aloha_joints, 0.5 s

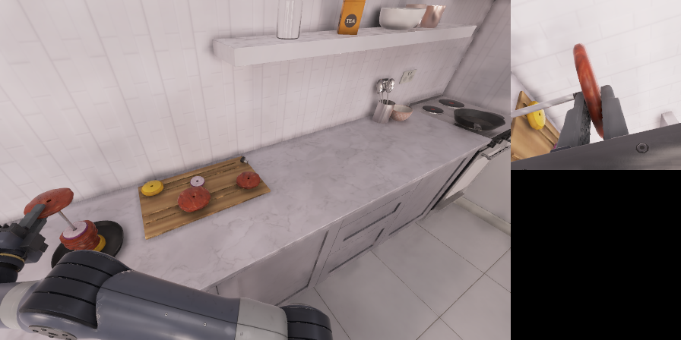R joints -57 70 40 81 -80 20, 616 459 249, 93 -35 8, -7 4 100, 14. Torso joints 579. Base. Camera 17 117 701, 69 -36 -63, -46 -89 0
[-0.996, 1.219, 0.693, 1.421, -1.398, 0.352, 0.13, 0.579, 0.000, 0.000, 0.000]

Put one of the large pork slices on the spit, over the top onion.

[-0.996, 1.233, 0.696, 1.415, -1.401, 0.369, 0.13, 0.579, 0.000, 0.000, 0.000]
